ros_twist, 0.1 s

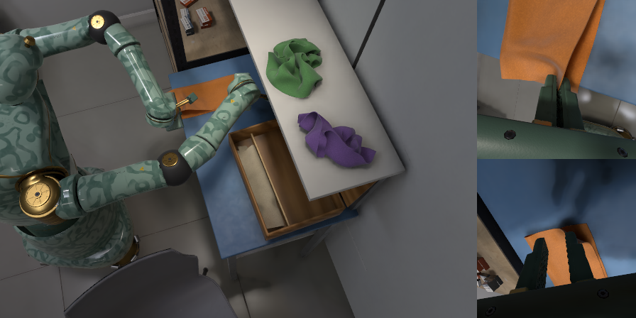R 757 -73 51, 22 50 -84, -35 -76 -54, 22. L 543 -33 25, 29 42 -86, -14 -87 -47, 3. Base. Camera 434 -704 1144, 18 35 -92, 90 -44 0

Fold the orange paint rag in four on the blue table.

right_twist: {linear: {x: -0.054, y: -0.086, z: 0.064}, angular: {x: -0.13, y: -0.26, z: 0.19}}
right_gripper: {position: 0.024}
left_twist: {linear: {x: -0.005, y: -0.001, z: 0.006}, angular: {x: -0.02, y: 0.00, z: -0.01}}
left_gripper: {position: 0.017}
cmd_vel: {linear: {x: 0.000, y: 0.000}, angular: {z: 0.00}}
